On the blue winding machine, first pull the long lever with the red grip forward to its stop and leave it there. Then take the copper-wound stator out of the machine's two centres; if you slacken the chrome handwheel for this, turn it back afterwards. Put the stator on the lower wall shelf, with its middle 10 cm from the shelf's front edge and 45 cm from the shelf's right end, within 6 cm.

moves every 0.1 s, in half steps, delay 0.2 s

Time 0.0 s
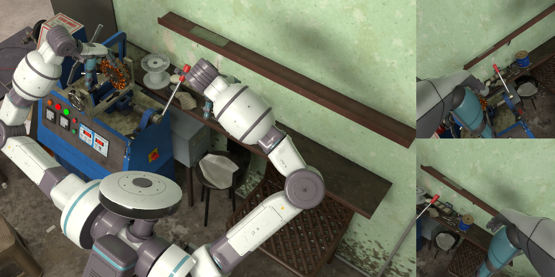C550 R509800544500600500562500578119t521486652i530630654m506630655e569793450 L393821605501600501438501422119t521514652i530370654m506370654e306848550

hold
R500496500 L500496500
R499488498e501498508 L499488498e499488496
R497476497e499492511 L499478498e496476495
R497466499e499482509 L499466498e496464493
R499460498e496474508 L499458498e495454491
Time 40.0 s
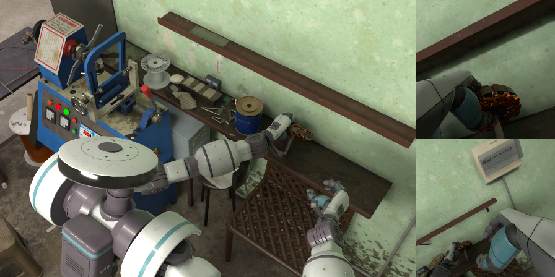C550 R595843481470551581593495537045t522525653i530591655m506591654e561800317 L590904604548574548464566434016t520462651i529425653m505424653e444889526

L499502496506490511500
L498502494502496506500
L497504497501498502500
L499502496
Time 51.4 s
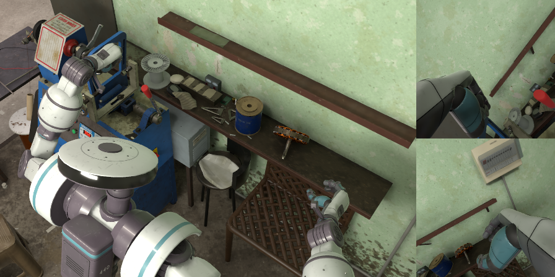C550 R594843481470551581593495537045t522525653i530591655m506591654e561800317 L404820622507576565438555444000t530446600i526440654m509446593e328883531

L369528463529518467500e532586366
L378532466531518466500e546572387
L390540468531518466500e565564412
L403544470530520464500e582554442
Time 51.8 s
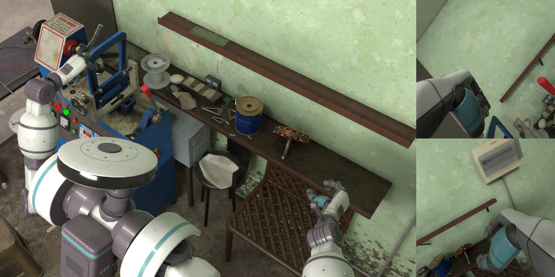C550 R594843481470551581593495537045t522525653i530591655m506591654e561800317 L377822615531557576446576464000t530446600i526440654m509446593e332903503

L419550473530520464500e594546472
L433556477530522464500e600538495
L445562476532522464500
L455566480532522464500
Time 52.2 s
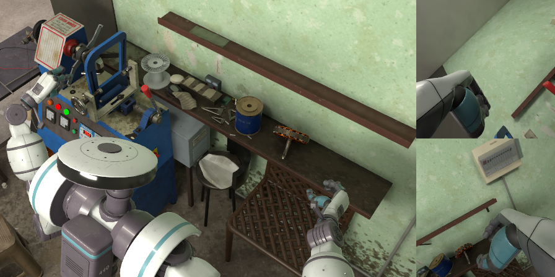C550 R594843481470551581593495537045t522525653i530591655m506591654e561800317 L356830608553529580464593490000t530446600i526440654m509446593e347914489

L463570483529522467500
L468576492524520473500
L476584504518514479500
L484592514510510486500
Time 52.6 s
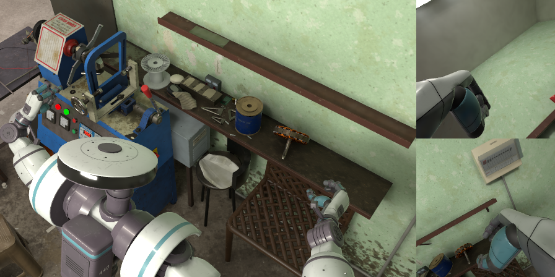C550 R594843481470551581593495537045t522525653i530591655m506591654e561800317 L345842602567495574489598516000t530446600i526440654m509446593e366919492

L491598524504506494500
L500594530
L517572532
L531546534
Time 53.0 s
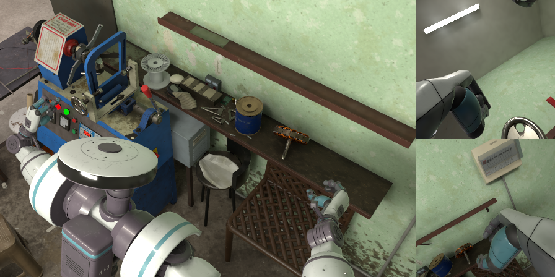C550 R594843481470551581593495537045t522525653i530591655m506591654e561800317 L340860604570480569501596526000t530446600i526440654m509446593e372918497

L536522532
L533508529
L523502524
L527490505
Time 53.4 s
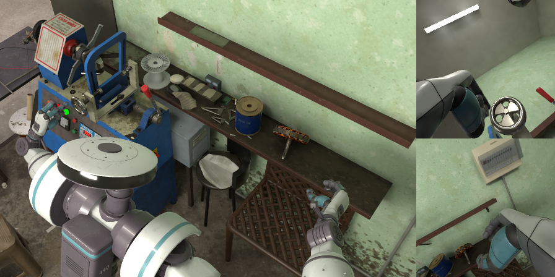C550 R594843481470551581593495537045t522525653i530591655m506591654e561800317 L345871611571480568502596526000t530446600i526440654m509446593e375918500

L553468476500500500500e536514469
L578466456
L581502453i500501500
L564540465
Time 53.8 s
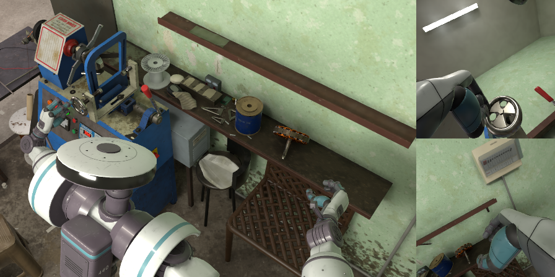C550 R593843481470551581593495537045t522525653i530591655m506591654e561800317 L353867609571480568502596526000t530446600i526440654m509446593e382920495

L538572483
L510582505
L482580527i501505498
L464564544i501509498
